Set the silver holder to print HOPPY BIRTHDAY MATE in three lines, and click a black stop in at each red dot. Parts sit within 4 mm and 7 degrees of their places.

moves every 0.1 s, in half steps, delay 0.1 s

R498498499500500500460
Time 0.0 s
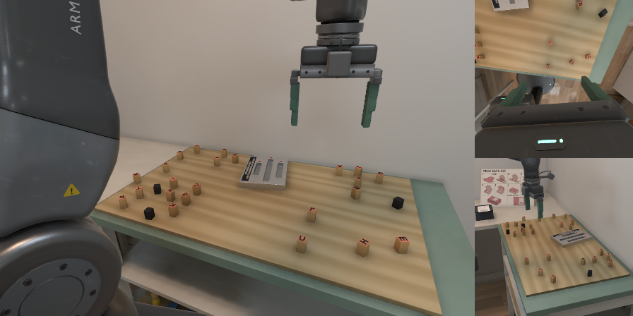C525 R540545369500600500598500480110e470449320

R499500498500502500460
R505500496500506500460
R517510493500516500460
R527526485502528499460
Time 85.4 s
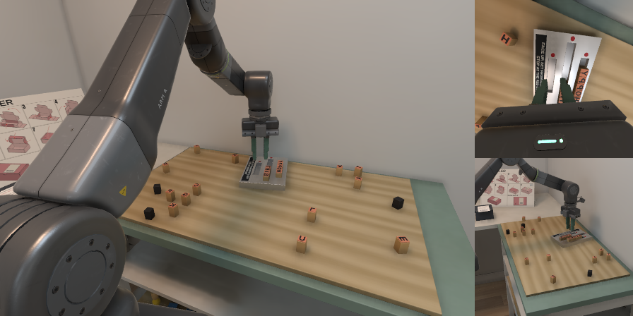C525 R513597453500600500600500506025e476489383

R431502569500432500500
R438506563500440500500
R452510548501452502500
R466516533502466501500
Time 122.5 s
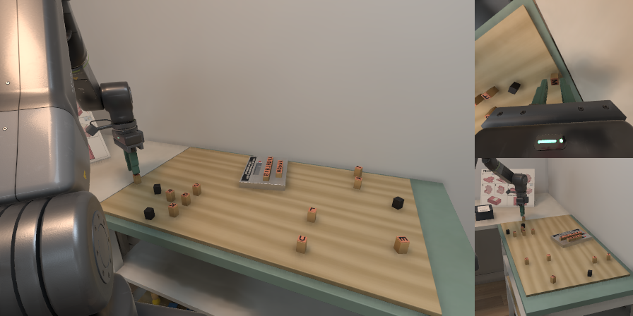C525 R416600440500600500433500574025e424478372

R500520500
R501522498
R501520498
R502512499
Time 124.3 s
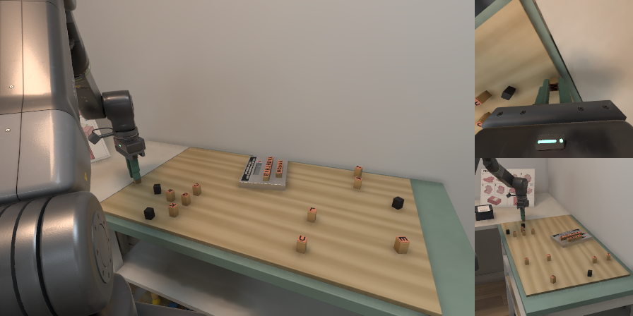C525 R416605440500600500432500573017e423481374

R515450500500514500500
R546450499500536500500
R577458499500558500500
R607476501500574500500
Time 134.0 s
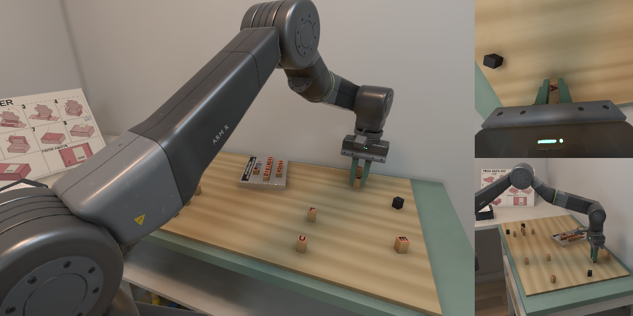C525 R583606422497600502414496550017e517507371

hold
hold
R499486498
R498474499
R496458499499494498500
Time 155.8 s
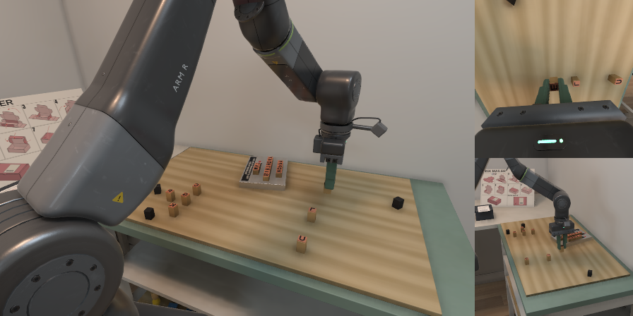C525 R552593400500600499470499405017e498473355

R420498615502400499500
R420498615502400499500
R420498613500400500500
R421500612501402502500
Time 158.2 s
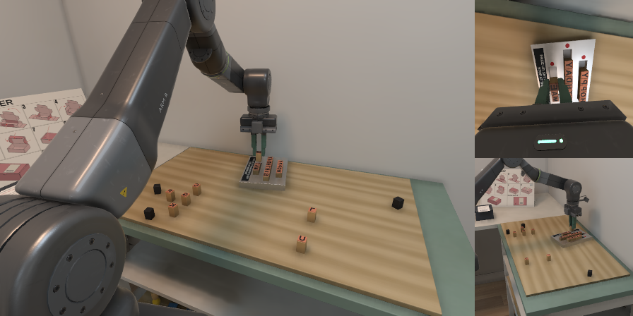C525 R515597456500600500598500480017e477492385

R498524499
R498524499
R499522496
R501516496
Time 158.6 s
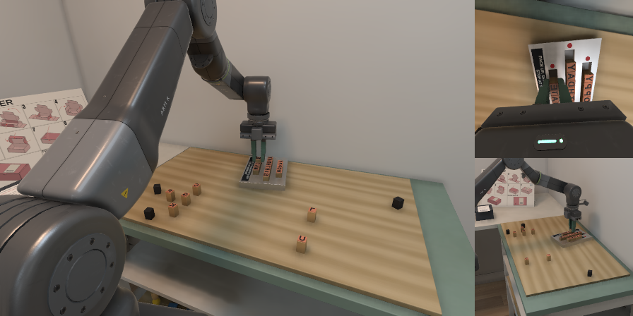C525 R514602456500600500598500480017e477494386

R501512496
R499506496
hold
hold
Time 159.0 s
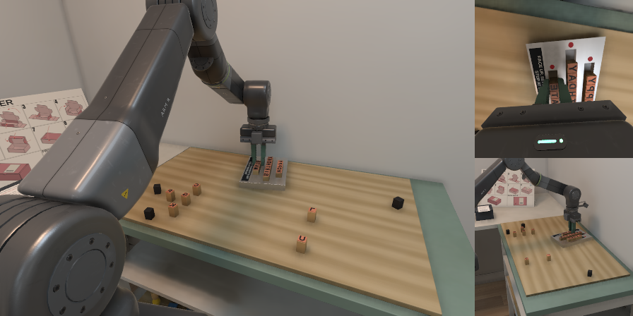C525 R514604455500600500598500480017e477495387

R499498496500500500510
R499498496500500500508
hold
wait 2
R500498500
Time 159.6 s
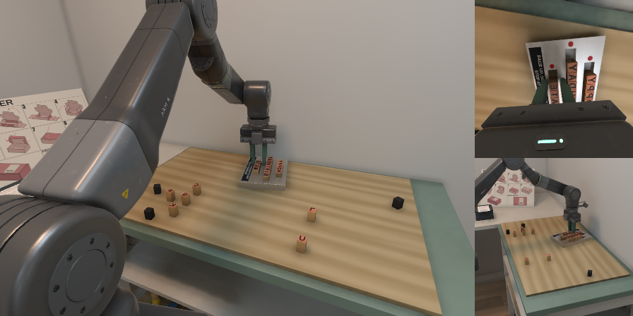C525 R514604455500600500598500480025e477495387

hold
hold
hold
R499490498
R497482497
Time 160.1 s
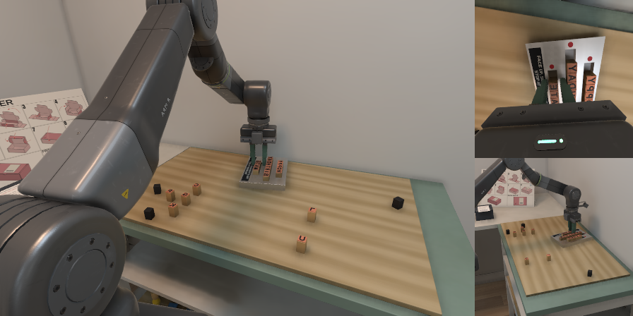C525 R514604455500600500598500480025e477495387

R490470495
R476464489500498500500
R447468477500494500500
R417476467500492500500
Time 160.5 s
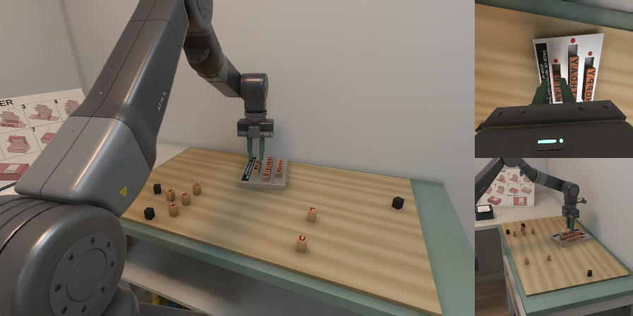C525 R511598454500600500598500481025e475491384

R393488458500490500500
R383496454500490500500
R381498453500490500500
R381498453500488500500
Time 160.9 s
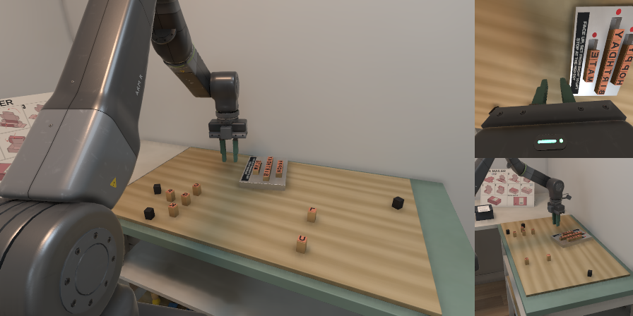C525 R488596445500600500599500488025e464480378

R382498450500488500500
R383500452500488500500
R385500454501490502500
R390500454499490502500
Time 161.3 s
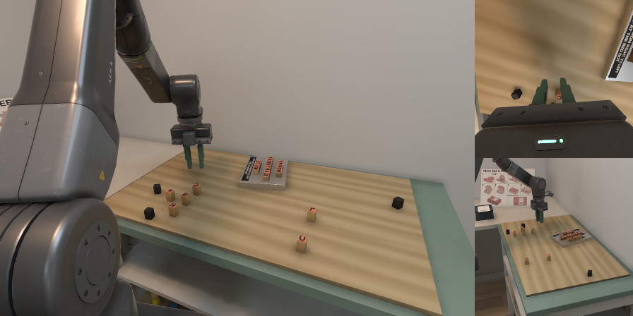C525 R462596435501600501600499497025e450473371

R402500459498490501500
R416504465500492500500
R437512473501494502500
R459516481501496502500
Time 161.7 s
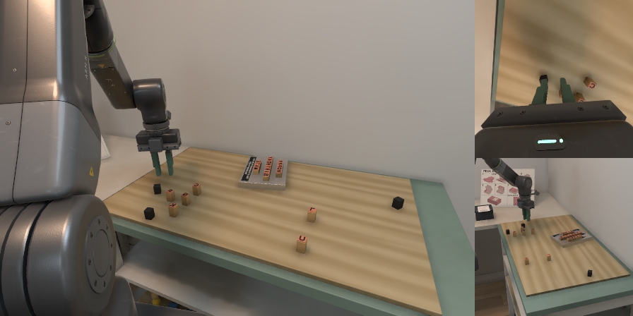C525 R442597427501600501600499504025e439469365

R478514490
R490508495
hold
hold
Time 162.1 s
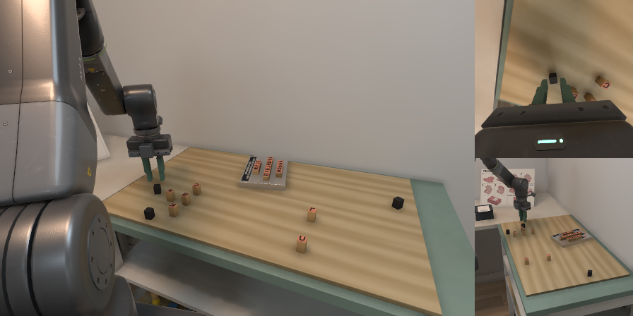C525 R438600425500600500600500505025e435470366

R501498498500498500500
hold
hold
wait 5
R500506500500494500500
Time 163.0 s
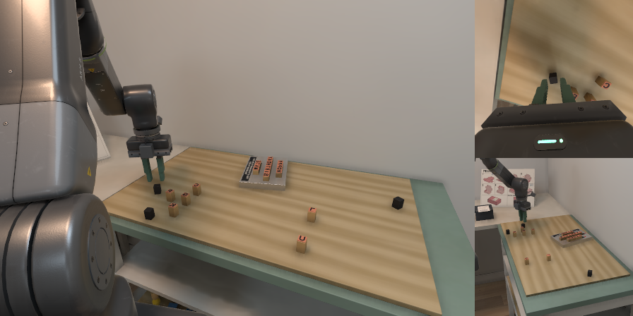C525 R438600425500600500600500506025e435470366

R498514501500486500500
R498522501
R499524498500496500500
R501520498
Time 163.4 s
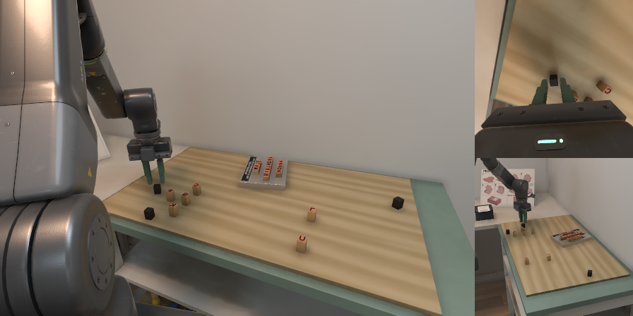C525 R437603426500600500599500512025e435472368

R501514498
hold
hold
R501498498500500500475
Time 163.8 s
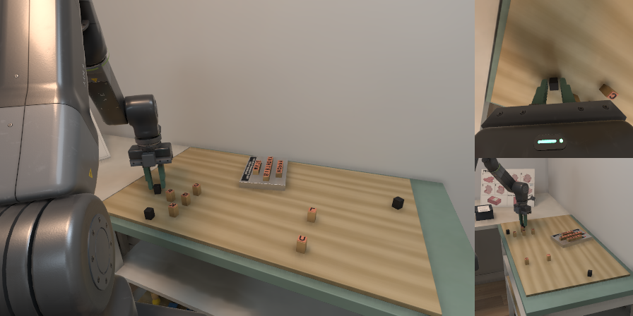C525 R437607425500600500599500512025e434473370

hold
hold
hold
hold
hold
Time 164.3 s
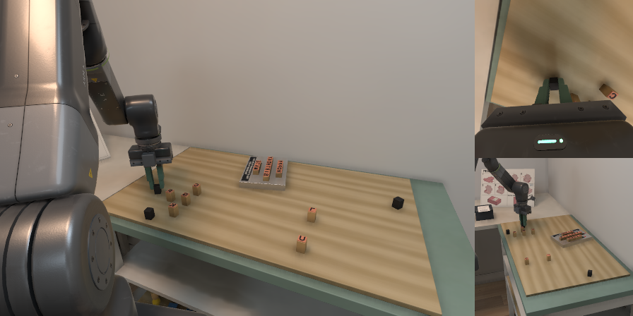C525 R437606425500600500599500512017e434473370

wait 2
R500488500
R502474499
R506460498
R515452502500502500500
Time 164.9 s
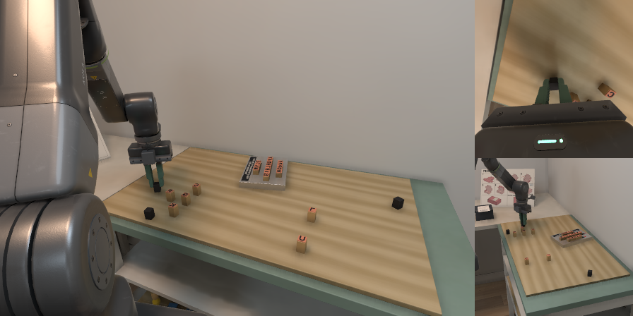C525 R437604426500600500599500512017e434472368

R544450514500504500500
R577458525500508500500
R607476534500510500500
R625492539500512500500
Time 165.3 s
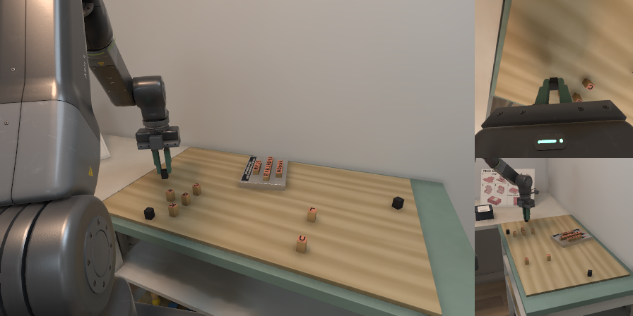C525 R446594429500600500600500509017e441468365

R632498543500514500500
R632498543502514499500
R632498541502512499500
R632498541499512498500
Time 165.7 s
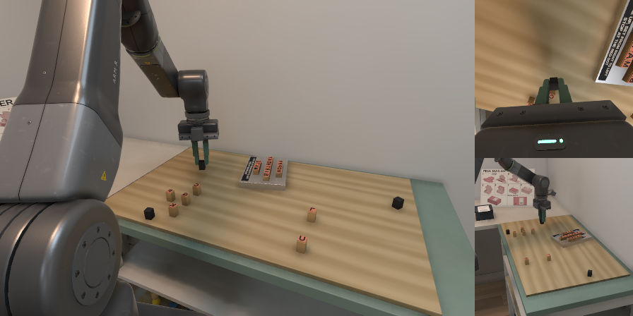C525 R474593438500600500600500499017e455473371

R632498543499514498500
R631500544502514499500
R628500542502512499500
R623498540499512498500
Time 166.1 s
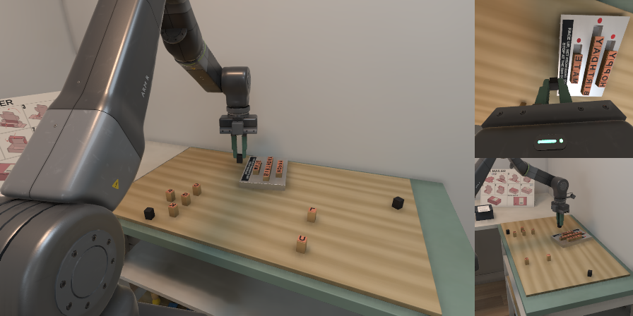C525 R502593448499600500599500490017e470482378

R609500536499510498500
R591504531502508499500
R568508523502508499500
R546510515
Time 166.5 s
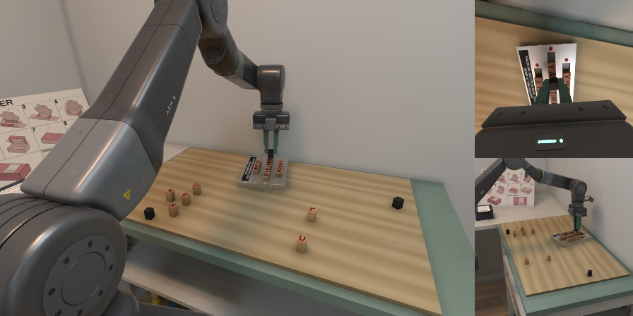C525 R527594456500600500598500482017e483495385

R525508507
R511506503
R502500501502502499500
hold
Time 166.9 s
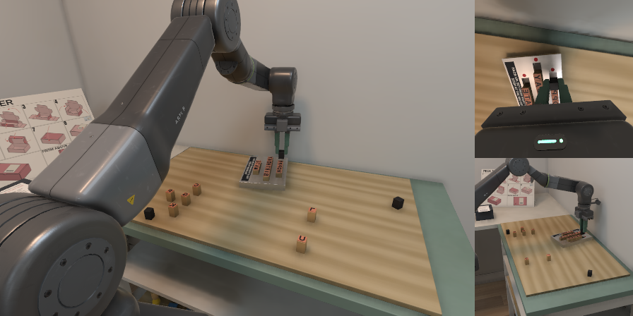C525 R534596458500600500598500480017e487500387

R498498499500500500500
hold
R498500499
R498506499
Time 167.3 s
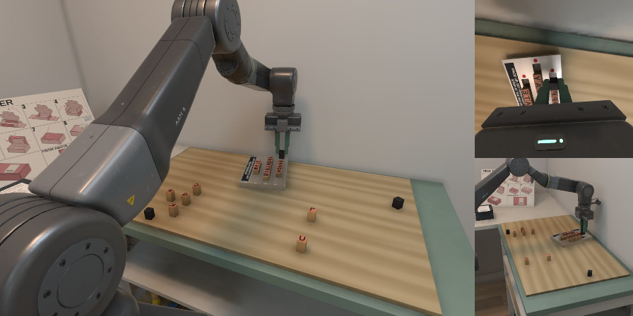C525 R534596458500600500598500479017e487501387

R498516499
R498522499
R497524497
R498524499
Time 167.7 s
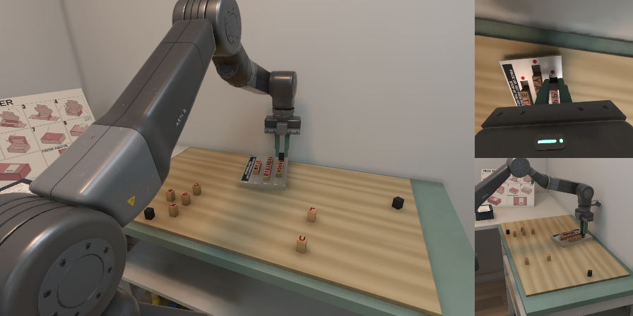C525 R534599459500600500598500479017e487502388

R499520498
R501518498
R499512498
R499506498
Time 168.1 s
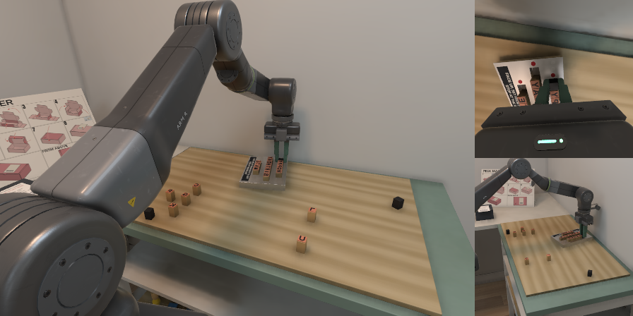C525 R533604459500600500598500480017e488504389

hold
hold
R501506498
R501512498
R501516498
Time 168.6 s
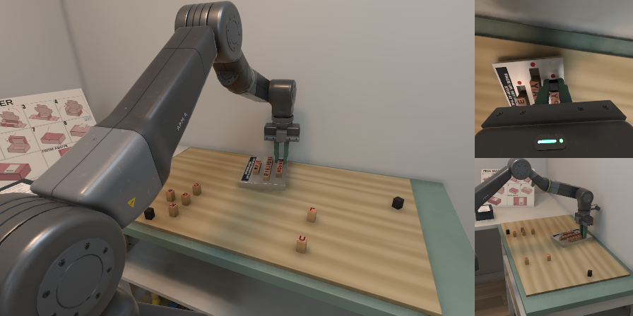C525 R533605459500600500598500480017e488505389

R501520498
R501524496
R501528496
hold
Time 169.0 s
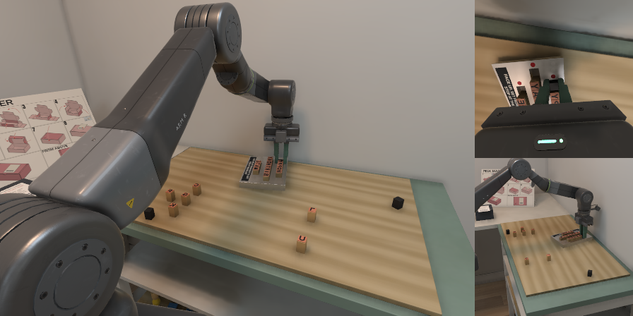C525 R533605459500600500598500480017e488505389

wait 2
R501514496
R501504496
R501498496
R501496496
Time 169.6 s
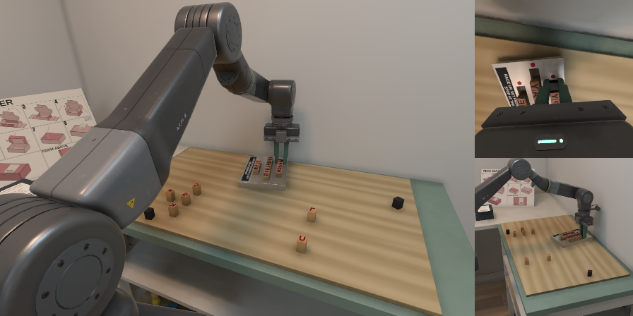C525 R533605459500600500598500480017e488505389

hold
hold
R501496496500500500510
R501496498500500500508
hold
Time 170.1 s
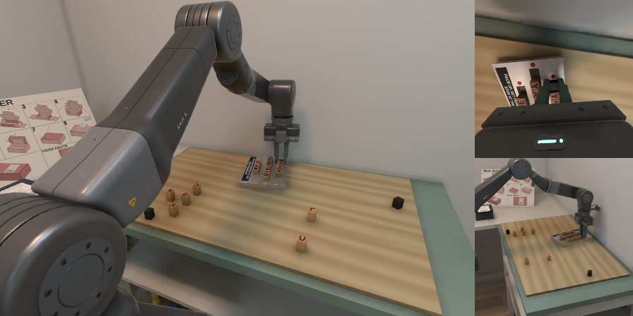C525 R533605459500600500598500480017e488504389

hold
hold
hold
hold
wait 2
